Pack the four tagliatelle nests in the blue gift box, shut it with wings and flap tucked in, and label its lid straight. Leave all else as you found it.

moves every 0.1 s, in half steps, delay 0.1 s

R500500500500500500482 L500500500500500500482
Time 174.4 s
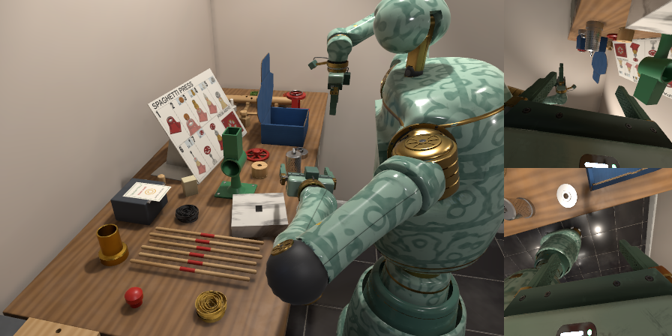C530 R566613554500600500525500597110e632533566 L531623470501512599401489502110e511596348

R484498480486516509500 L510494502500512513500
R454492450465540523500 L524484504498532533500
R434484432450554530500 L529484504495544545500
R428472430443558528500 L527490499491546549500
R427460436439558524500 L518500488489544550500
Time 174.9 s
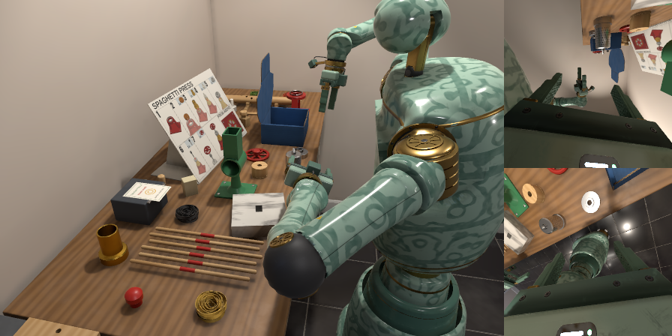C530 R556611544481595476550530581092e635542571 L535621471521517596410465526092e510593349

R429450442437558521500 L510506481488544551500
R431442447433556516500 L501510476485542551500
R433434456430554513500 L492512471483540552500
R435428468428552507500 L478516466480536552500
R439424475426548504500 L467516460478534552500
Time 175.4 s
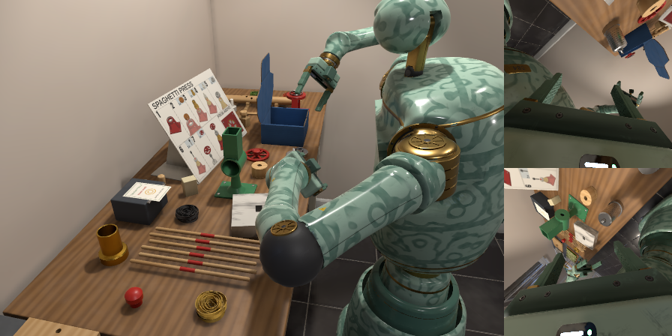C530 R538596530448566445570569517092e636556578 L535623465541545580451437560092e509588349

R443422484425546499500 L453514455475532554500
R445422493422542496500 L444510453475530554500
R449422500421540495500 L433504449473526556500
R452426508421536492500 L425498445470524555500
R456430515419532489500 L415486443469520554500
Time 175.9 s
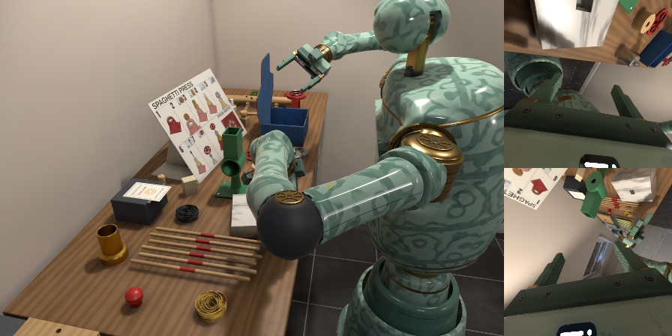C530 R523576527426526438565551443092e633563581 L520626452528579555503442582092e508575350

R458434521417530487500 L408476441467518555500e508442501
R459440526418528484500 L403464437467514555500e513440500
R462446529416524483500 L400454434467512555500
R463456530418520482500 L403442435466510553500
R462464533420518480500 L407434436466506551500
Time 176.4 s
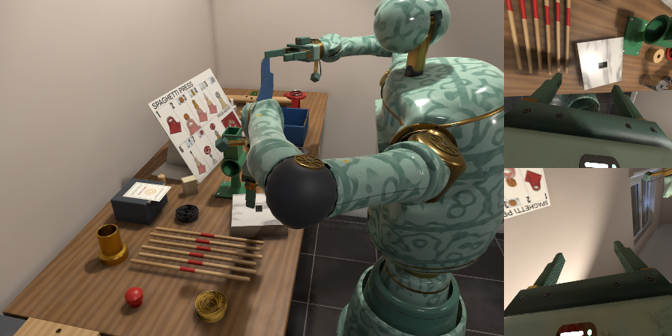C530 R512560534413495451549483414092e628569584 L495617435489596527536479591092e511561349

R464472535418516479500 L432446452476502537500
R464480532417514477500 L470474478488500517500
R466488528419512476500 L493496495
R465498526419510473500
R466506522419510473500 L502500499
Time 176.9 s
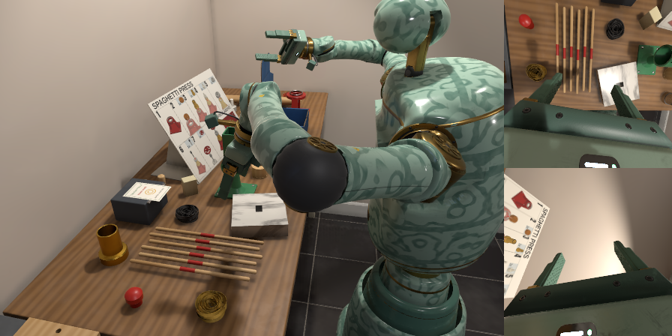C530 R502556543405486471527419449092e620576587 L483609428469594513541500591092e514555349

R467514517419510470500
R469520510419510468500
R471528503421510466500
R474536493424510464500e450512502
R476542486424510461500
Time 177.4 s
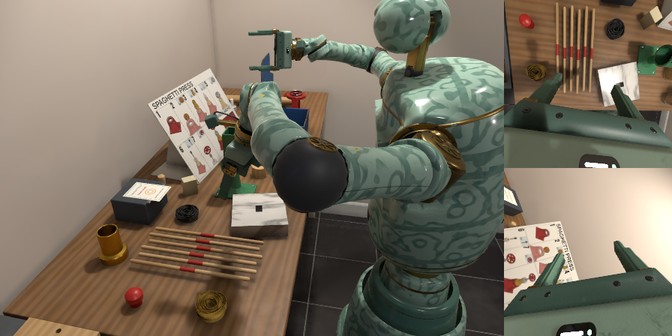C530 R493561546401500486497402519092e608582588 L484609427469594513540500591092e514555349

R482546478426512460500
R486552470428514456500
R494554464434516453500
R502554458440518451500
R511554453446520449500
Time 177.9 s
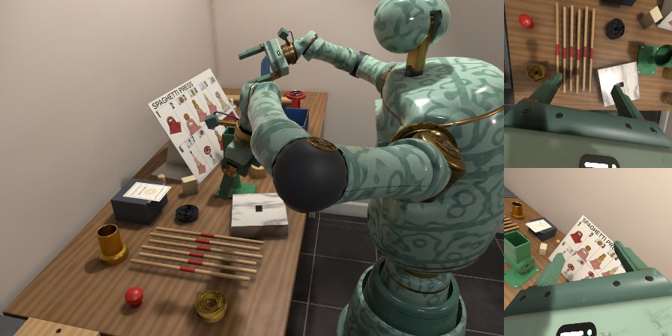C530 R490575538406533488470442576092e593585588 L484609427469594513540500591092e514555349

R519552451453520448500
R526548453460522450500
R535544454467524450500
R541538456472526450500
R545534461479528452500
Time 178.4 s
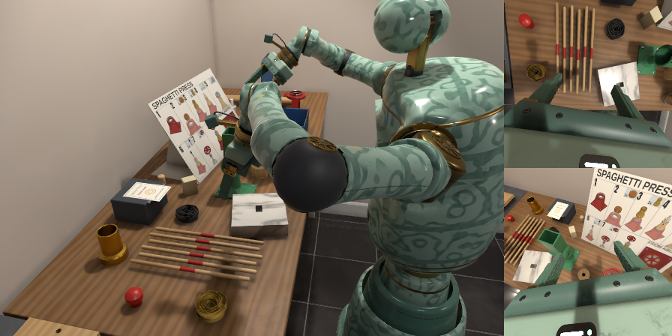C530 R496588526428568487473490596092e578582584 L484609428469594513540500591092e514554349

R549528465488528453500
R553522470493528454500
R554514477500530459500
R553508485505528465500
R539504491507522477500
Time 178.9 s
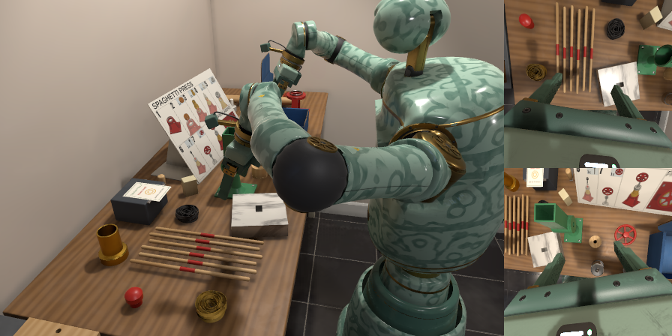C530 R510594518457590497499503600092e568569579 L484609427469594513540500591092e514555349

R520502496504512486500
R509500498
hold
hold
R500498500500500500500
hold
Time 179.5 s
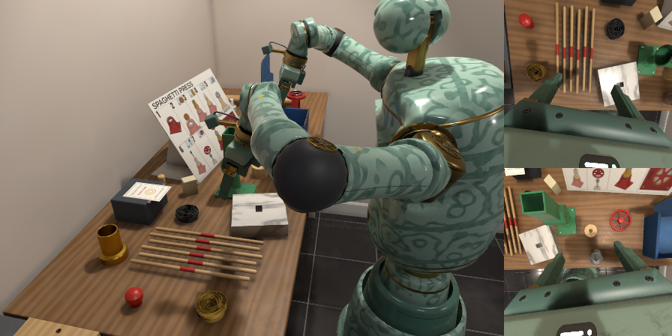C530 R514595517465594502507500600092e566562576 L484609427469594513541500591092e514555349

B500501500
B498506500
B495516501
B491527501
B488536501
